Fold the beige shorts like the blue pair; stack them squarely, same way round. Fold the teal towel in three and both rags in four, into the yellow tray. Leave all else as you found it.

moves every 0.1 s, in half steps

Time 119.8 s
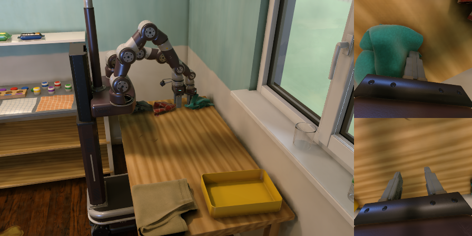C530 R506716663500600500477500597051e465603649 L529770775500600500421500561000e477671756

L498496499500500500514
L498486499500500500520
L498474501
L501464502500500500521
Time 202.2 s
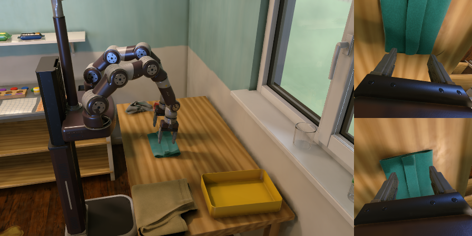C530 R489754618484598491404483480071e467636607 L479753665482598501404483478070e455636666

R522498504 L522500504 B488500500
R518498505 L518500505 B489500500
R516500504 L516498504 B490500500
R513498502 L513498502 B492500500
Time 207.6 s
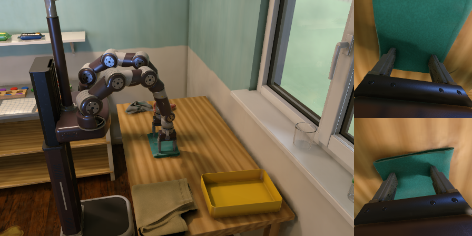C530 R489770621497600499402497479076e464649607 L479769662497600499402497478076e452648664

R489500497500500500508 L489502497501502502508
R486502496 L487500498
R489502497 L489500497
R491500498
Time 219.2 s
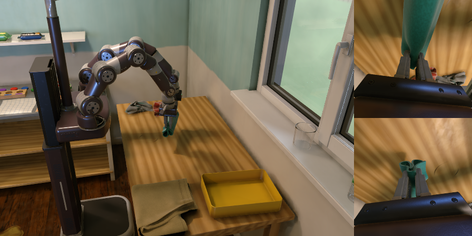C530 R492732625500600504401500516016e452620602 L499732679502599514401499516018e446629669

hold
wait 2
B503498494
B509494484
L501498498 B516489473
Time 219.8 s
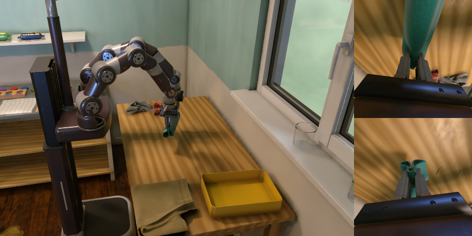C530 R493732622501600503402500518016e453621599 L502732676502599513402500518018e449629667

B522484463
B527480454
B533477444
B537474436
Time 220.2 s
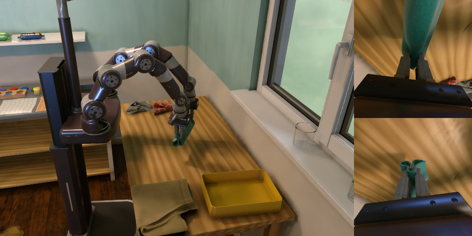C530 R509732596501600503406500534016e463621583 L525732647504599513406499533018e469629650

B539471431
B542468426
B543467424
B544466422
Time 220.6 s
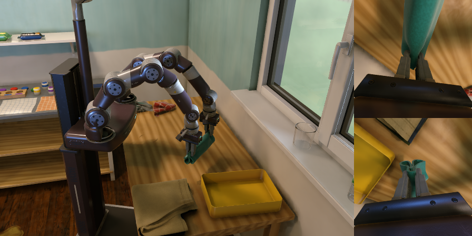C530 R521732555502600503416500554016e474621554 L549732602507599512416499554016e493629618

B544466422
L496498501499500498492 B544467424
L498498501499500498492 B541470429
L499496502500500500492 B538472434
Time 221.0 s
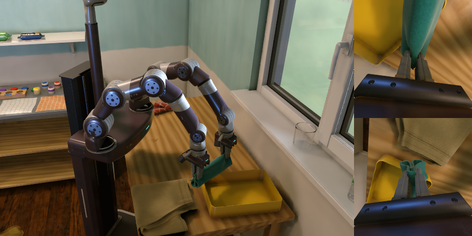C530 R525732513502600503430500571016e478620522 L562732552509599510430499571015e512628580

B534475439
B529478448
L497498503 B525482457
B519487468
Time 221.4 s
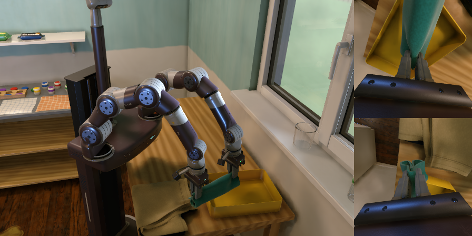C530 R521732488503600503441500580015e476620500 L564732521510599509440499580015e519628551

B512492479
B506496489
hold
hold
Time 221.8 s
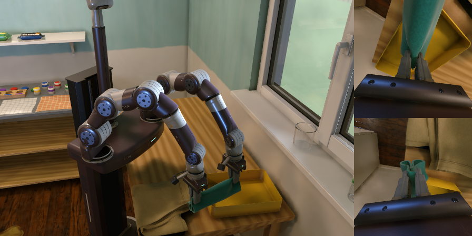C530 R520732481503600502444500583015e475620494 L563732512511599508444499583015e520628544

hold
hold
hold
hold
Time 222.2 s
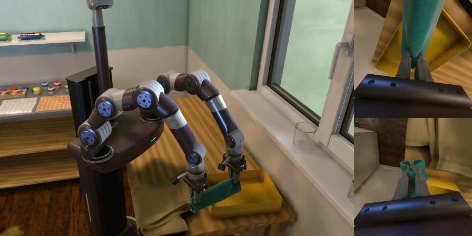C530 R520732481503600502444500583015e475621494 L564732512511599508443499582015e520629544

hold
R503498510500502500500 L504498505499502498500
R507498517500504500500 L511498509501504498500
R513498525499508498500 L521498515501508498500
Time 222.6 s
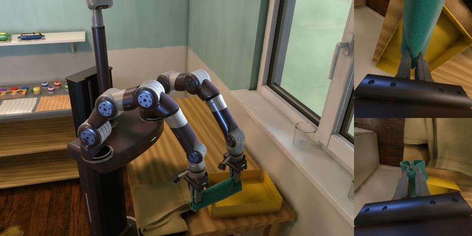C530 R521732483503600502445500584015e475621495 L565732514512599508445499584015e521629545

R518500534501512498500 L529500521503512495500
R522500542501512498500 L536500523502514493500
R526500547501514498500 L538500525504514493500
R526502549503514497500 L538500525504514493500
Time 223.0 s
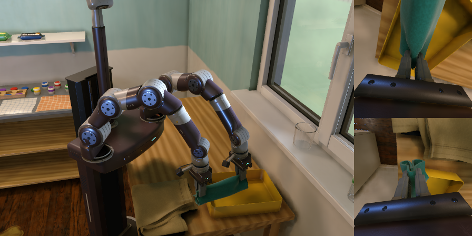C530 R527733492505600502454501589015e478622500 L574733519516598509454499589015e524630547

R526502549503514497500 L540502524504514493500
R526502547501516498500 L540502522504514491500
R526504547501516498500 L537502521502514491500
R528504546503514497500 L537504521502514493500
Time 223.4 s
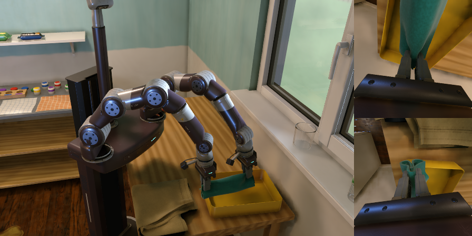C530 R533734502507600502464501593015e481624506 L582734523522597509463500593015e527632549

R528504548503514497500 L539504520502514493500
R531506550501514498500 L541504520502516491500
R531506551501514498500 L541504520502516491500
R532508555501514498500 L541508520502514491500
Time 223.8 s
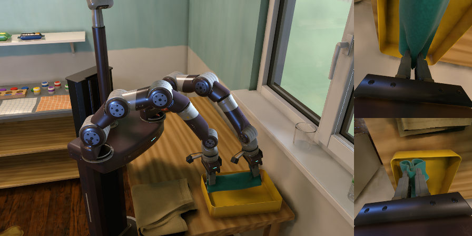C530 R541735513509600502474500597015e484628512 L592735528528596507474500597015e531635552

R532510553501514498500 L540510518502514491500
R528512546501514496500 L538512516502514493500
R525516539503514495500 L530514512502514493500
R518522526501512498500 L521520509500510494500
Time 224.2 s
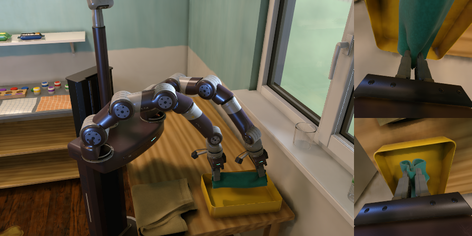C530 R547739523512599501484500599015e488634518 L600739531533594506484500599015e534639554

R510528514501510498500 L514528504498508494500
R507542509 L509542502
R502554506500502500500 L504552501
R501558502500502500500 L502556501499502498500
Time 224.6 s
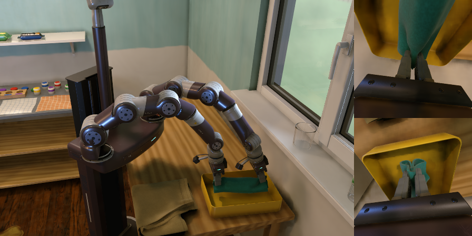C530 R549747525512599501487500599015e491642520 L602748531534594504487500599015e537646554

R498556501 L498554501
R496548499 L498546501
R496542499 L498538499
R496532499 L498528499
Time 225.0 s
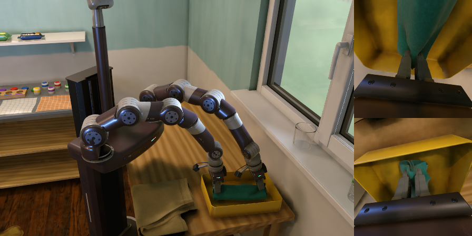C530 R549759525512599501487500599015e494650520 L602760531534594504487500599015e539655553

R496520499 L498520501
R496510499 L498508501
hold
hold
hold
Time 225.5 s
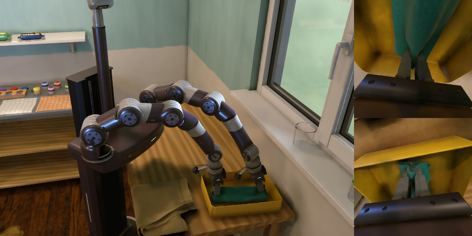C530 R549762525512599501487500599015e494653520 L602762531534594504487501599015e539658553

R498502499 L498502499
R498508499 L498508499
R498512499 L498510499502502499500
R498512499 L498508501
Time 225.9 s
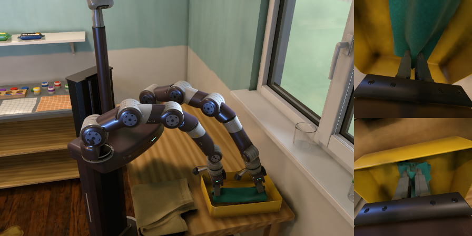C530 R549764525512599501487500599015e494654520 L602763531534594504488500599015e539659553

R498512499 L498508501
R496512499 L498508499500500500500
L499504498
hold
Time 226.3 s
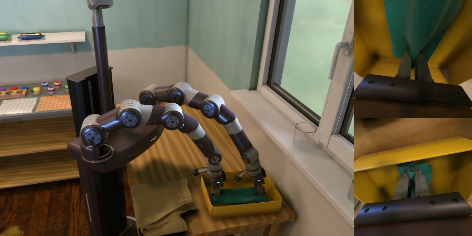C530 R549765525513599501487500599015e495656520 L602765531534594504488500599015e540661553

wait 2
R495504497
R495502497
L498500499
R494502500
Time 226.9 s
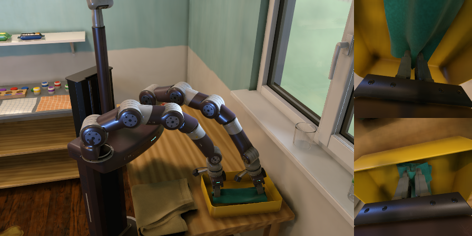C530 R549765524513599501487500599015e495656520 L602765531534594504488500599015e540661553

hold
R496502499
R496500499 L500498500
hold
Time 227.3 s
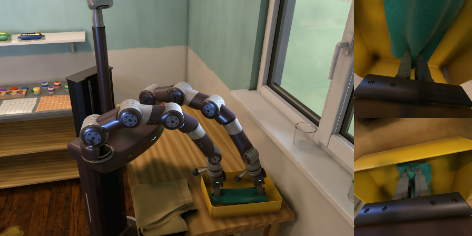C530 R549765524512599501487500599015e495655520 L602765531534594504488500599015e540661553

R496502499
L498500501
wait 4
R496500499
R496500499500502500514 L500500500500500500514
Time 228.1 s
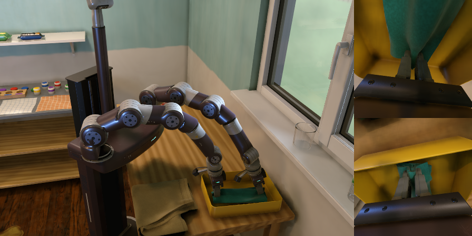C530 R549765524512599501488500599018e495655520 L602766531534594504488500599016e540662553

R496502499
R496500499500500500490 L498498499500500500490
R498498501500500500490 L498496499500500500490
R498500501500500500494 L498498501502500499495
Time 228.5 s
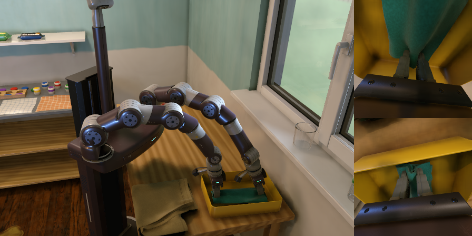C530 R549765524512599501488500599020e495655520 L602766531533594504488500599020e540662553

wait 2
R498500499
hold
L500500500
R496500501500500500507
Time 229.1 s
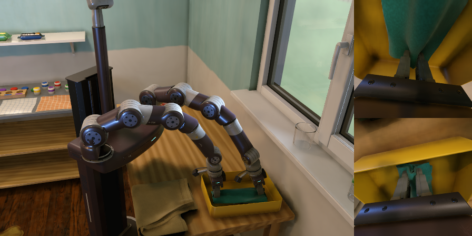C530 R549765524512599501488500599018e495656520 L602766531533594505488499599018e540663553

L498498499
R498500499
R498500499
L500500500
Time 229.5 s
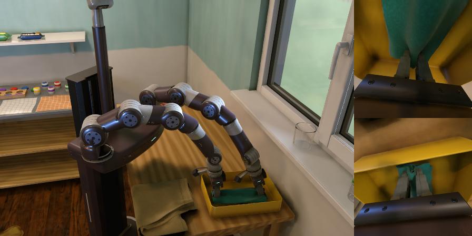C530 R549765524512599501488500599018e495656520 L602766531533594505488499599018e540662553

hold
L498498501
hold
R498502499
hold
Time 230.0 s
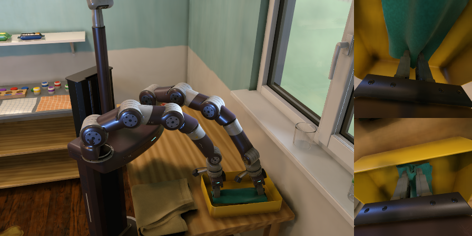C530 R549765524512599501488500599018e495656520 L602766531533594505488499599018e540663553

L498500501
R496498501
hold
R496502499
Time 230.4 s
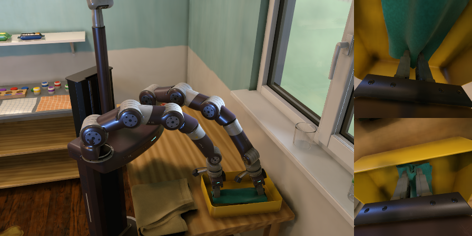C530 R549766525512599501488500599018e495656520 L602766531533594505488499599018e540663553

R498502499500500500515 L498498501500500500515
R498500499500500500506 L499498498500500500506
hold
hold
L496498501
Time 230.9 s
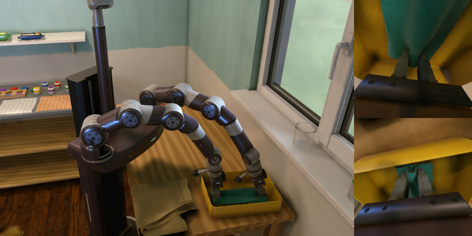C530 R549766524512599501488500599025e495656520 L602766531533594505488499599024e540663553

hold
hold
hold
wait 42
R498498501500500500508 L498498501499500498508
